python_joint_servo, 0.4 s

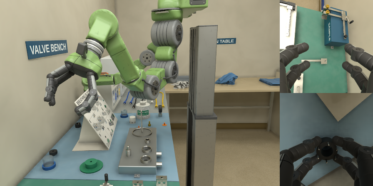R joints 8 35 6 46 37 -102 -32, 623 -255 875, 4 8 -100, 57 81 9, 17, tips 19 -15 147, 18 18 147, -18 19 147, -18 -17 147. L joints 60 10 56 78 48 -131 172, 365 690 1253, 32 55 -77, 93 -5 36, 61, tips 18 39 146, 18 -38 147, -18 -38 147, -18 39 147. Torso joints 836. Base. Camera 145 1189 1407, 7 -97 -25, -100 -6 -3
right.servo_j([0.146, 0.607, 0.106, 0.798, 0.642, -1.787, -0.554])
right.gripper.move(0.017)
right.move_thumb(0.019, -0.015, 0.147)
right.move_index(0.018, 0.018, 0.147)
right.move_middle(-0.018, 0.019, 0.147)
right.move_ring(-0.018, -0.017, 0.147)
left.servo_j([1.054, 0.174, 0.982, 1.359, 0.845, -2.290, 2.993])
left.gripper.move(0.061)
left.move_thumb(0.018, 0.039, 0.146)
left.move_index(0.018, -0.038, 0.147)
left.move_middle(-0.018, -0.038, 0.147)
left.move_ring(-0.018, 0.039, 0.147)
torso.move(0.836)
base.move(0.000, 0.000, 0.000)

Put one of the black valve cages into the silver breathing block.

right.servo_j([0.146, 0.587, 0.138, 0.825, 0.665, -1.837, -0.527])
right.gripper.move(0.000)
right.move_thumb(0.019, -0.006, 0.143)
right.move_index(0.018, 0.004, 0.141)
right.move_middle(-0.018, 0.006, 0.142)
right.move_ring(-0.018, -0.003, 0.142)
left.move_ring(-0.018, 0.038, 0.147)
